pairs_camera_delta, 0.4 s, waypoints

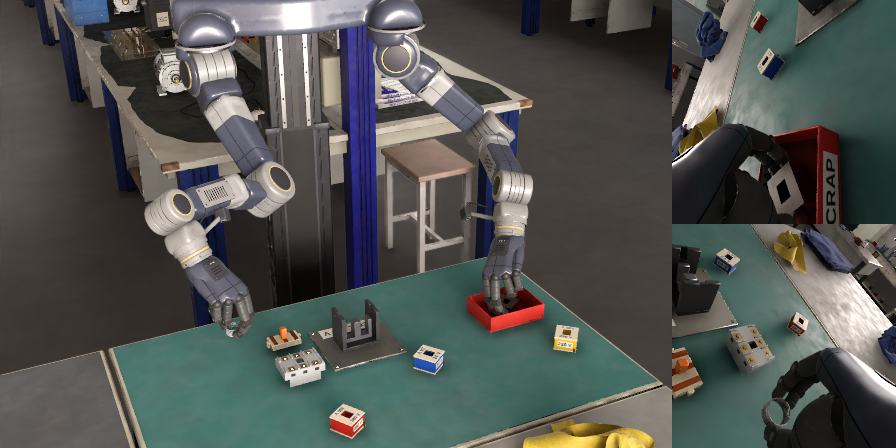R -189 186 1622, 4 90 44, 79 24 -56, 23, tips 16 28 124, 24 66 125, 6 65 124, -10 43 56, -22 41 51. L 342 162 1800, 27 92 30, 53 -40 75, 36, tips 15 -19 124, 24 -70 125, 7 -70 125, -10 -42 56, -22 -42 51. Base. Camera 975, -3 -90 -44

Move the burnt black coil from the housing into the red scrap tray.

R: position x=+0 y=+0 z=+0 rotation rx=+0.0 ry=+0.0 rz=-0.1 grip=-15 thumb thumb_x=+2 thumb_y=+13 thumb_z=-3 index index_x=-1 index_y=-9 index_z=-3 middle middle_x=+0 middle_y=-4 middle_z=-1 ring ring_x=+0 ring_y=+0 ring_z=+0 little little_x=+0 little_y=+0 little_z=+1 | L: position x=+1 y=+3 z=+2 rotation rx=+0.2 ry=+0.0 rz=+0.0 grip=+3 thumb thumb_x=+0 thumb_y=+3 thumb_z=+0 index index_x=+0 index_y=-2 index_z=+0 middle middle_x=+0 middle_y=-2 middle_z=+0 ring ring_x=+0 ring_y=+1 ring_z=+0 little little_x=+0 little_y=+0 little_z=+0 | base forward=+0 left=+0 turn_left=+0.0
